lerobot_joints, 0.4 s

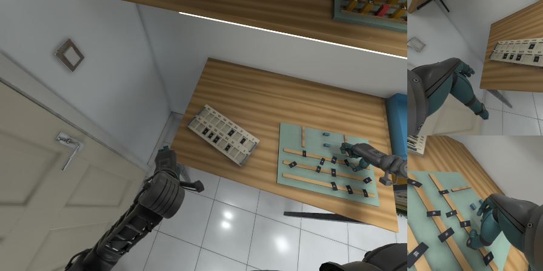R joints -48 34 52 99 79 -56 -42, 240 -653 63, 0 0 -100, 100 -2 0, 26, tips 16 18 106, 16 75 108, 6 44 74, -10 40 66. L joints 15 20 -51 136 -6 -107 52, 368 48 179, 0 0 -100, -100 0 0, 96, tips 15 12 123, 21 -106 124, 4 -106 125, -13 -107 122. Torso joints 555. Base. Head -15 66. Camera 217 -16 756, 39 -11 -92, -27 -96 0
{"right_j1.pos": -48.2, "right_j2.pos": 33.7, "right_j3.pos": 52.0, "right_j4.pos": 98.6, "right_j5.pos": 79.0, "right_j6.pos": -55.5, "right_j7.pos": -42.0, "right_grip.pos": 27, "right_thumb_x.pos": 16.4, "right_thumb_y.pos": 18.3, "right_thumb_z.pos": 106.0, "right_index_x.pos": 16.3, "right_index_y.pos": 74.8, "right_index_z.pos": 107.5, "right_middle_x.pos": 6.4, "right_middle_y.pos": 43.8, "right_middle_z.pos": 74.2, "right_ring_x.pos": -9.9, "right_ring_y.pos": 40.3, "right_ring_z.pos": 65.9, "left_j1.pos": 14.6, "left_j2.pos": 20.1, "left_j3.pos": -51.1, "left_j4.pos": 135.8, "left_j5.pos": -5.8, "left_j6.pos": -106.5, "left_j7.pos": 52.0, "left_grip.pos": 100, "left_thumb_x.pos": 15.0, "left_thumb_y.pos": 12.0, "left_thumb_z.pos": 123.1, "left_index_x.pos": 21.1, "left_index_y.pos": -105.6, "left_index_z.pos": 124.2, "left_middle_x.pos": 4.0, "left_middle_y.pos": -106.2, "left_middle_z.pos": 125.3, "left_ring_x.pos": -12.6, "left_ring_y.pos": -106.9, "left_ring_z.pos": 121.5, "t1.pos": 555.4, "forward.pos": 0.0, "left.pos": 0.0, "turn_left.pos": 0.0, "pan.pos": -15.4, "tilt.pos": 66.4}

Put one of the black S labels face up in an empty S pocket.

{"right_j1.pos": -44.8, "right_j2.pos": 35.5, "right_j3.pos": 51.5, "right_j4.pos": 88.0, "right_j5.pos": 83.1, "right_j6.pos": -55.8, "right_j7.pos": -51.9, "right_grip.pos": 27, "right_thumb_x.pos": 16.3, "right_thumb_y.pos": 18.1, "right_thumb_z.pos": 105.9, "right_index_x.pos": 16.2, "right_index_y.pos": 74.8, "right_index_z.pos": 107.5, "right_middle_x.pos": 6.4, "right_middle_y.pos": 43.8, "right_middle_z.pos": 74.3, "right_ring_x.pos": -9.9, "right_ring_y.pos": 40.6, "right_ring_z.pos": 65.2, "left_j1.pos": 14.7, "left_j2.pos": 20.0, "left_j3.pos": -51.1, "left_j4.pos": 135.8, "left_j5.pos": -5.8, "left_j6.pos": -106.6, "left_j7.pos": 52.0, "left_grip.pos": 100, "left_thumb_x.pos": 15.0, "left_thumb_y.pos": 12.0, "left_thumb_z.pos": 123.1, "left_index_x.pos": 21.1, "left_index_y.pos": -105.6, "left_index_z.pos": 124.2, "left_middle_x.pos": 4.0, "left_middle_y.pos": -106.2, "left_middle_z.pos": 125.3, "left_ring_x.pos": -12.6, "left_ring_y.pos": -106.9, "left_ring_z.pos": 121.5, "t1.pos": 555.5, "forward.pos": 0.1, "left.pos": 0.0, "turn_left.pos": 0.0, "pan.pos": -15.4, "tilt.pos": 66.4}
